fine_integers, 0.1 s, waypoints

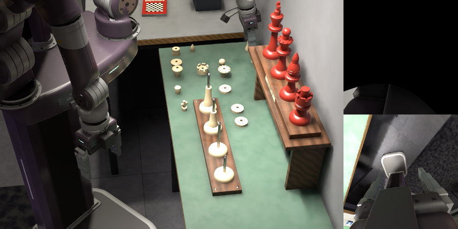R 315 -151 202, 0 0 -100, 0 -100 0, 94. L 184 747 42, 12 13 -98, 74 -67 0, 44. Base. Camera 1049 -726 1163, -49 57 -66, 77 64 -2
31498,-15097,20201,31406,4,-27,9400,18409,74689,4199,-27955,-12388,-2476,4443,0,0,0

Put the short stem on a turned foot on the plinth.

31489,-15100,20203,31416,3,-17,9400,18369,74692,3763,-27921,-12519,-2466,4443,51,-23,-12
